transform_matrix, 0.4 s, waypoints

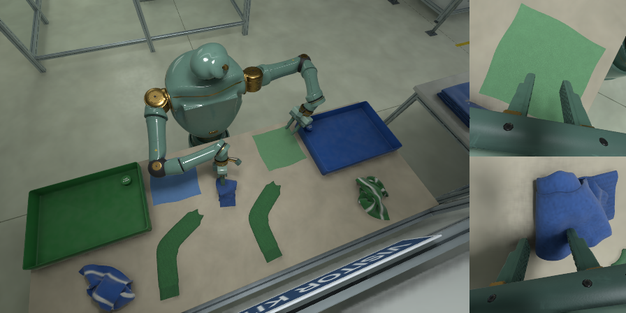R 466 -46 34, 36 -10 -93, 90 -23 37, 51. L 363 375 155, 11 -42 -90, -97 -25 0, 36. Base. Camera 857 -163 1094, -42 19 -89, 34 94 4
right matrix: 0.247 0.901 0.357 0.466 0.969 -0.227 -0.095 -0.046 -0.005 0.370 -0.929 0.034; gripper: 0.051
left matrix: 0.228 -0.967 0.112 0.363 -0.871 -0.253 -0.421 0.375 0.435 -0.001 -0.900 0.155; gripper: 0.036
base: 0.000 0.000 0.000

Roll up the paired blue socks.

right matrix: 0.247 0.901 0.356 0.466 0.969 -0.228 -0.094 -0.046 -0.004 0.368 -0.930 0.024
left matrix: 0.229 -0.967 0.114 0.362 -0.875 -0.256 -0.412 0.376 0.427 -0.005 -0.904 0.155
